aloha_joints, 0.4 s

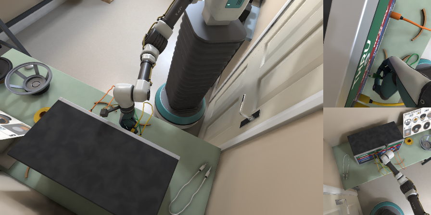R joints 29 40 62 43 -75 125, 539 -546 913, 74 39 -55, -37 -45 -82, 1, tips 16 35 106, 19 57 108, 7 45 62, -10 43 56, -22 42 51. Torso joints 427. Base. Camera 764 -548 1632, -43 20 -88, 19 97 12
[0.500, 0.693, 1.074, 0.757, -1.317, 2.177, 0.01, 0.016, 0.035, 0.106, 0.019, 0.057, 0.108, 0.007, 0.045, 0.062, -0.010, 0.043, 0.056, -0.022, 0.042, 0.051, 0.427, 0.000, 0.000, 0.000]

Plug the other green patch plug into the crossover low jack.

[0.545, 0.681, 1.010, 0.739, -1.303, 2.143, 0.01, 0.021, 0.058, 0.091, 0.024, 0.035, 0.091, 0.007, 0.045, 0.062, -0.010, 0.043, 0.056, -0.021, 0.042, 0.050, 0.427, 0.000, 0.000, 0.000]
